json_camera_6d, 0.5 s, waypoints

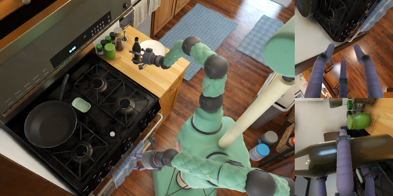R -94 -298 1643, -86 -32 39, 37 11 92, 79. L -54 311 1207, -63 25 74, 73 -15 67, 51. Camera 1485, 3 -48 -88
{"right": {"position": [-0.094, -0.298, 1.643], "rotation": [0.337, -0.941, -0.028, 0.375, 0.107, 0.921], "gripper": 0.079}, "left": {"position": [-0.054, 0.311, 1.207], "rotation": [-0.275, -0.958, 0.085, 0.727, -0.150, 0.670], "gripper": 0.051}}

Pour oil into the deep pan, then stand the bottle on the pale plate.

{"right": {"position": [-0.020, -0.392, 1.730], "rotation": [0.513, -0.855, -0.072, 0.448, 0.195, 0.873], "gripper": 0.070}, "left": {"position": [-0.054, 0.311, 1.207], "rotation": [-0.276, -0.958, 0.085, 0.727, -0.150, 0.670], "gripper": 0.051}}
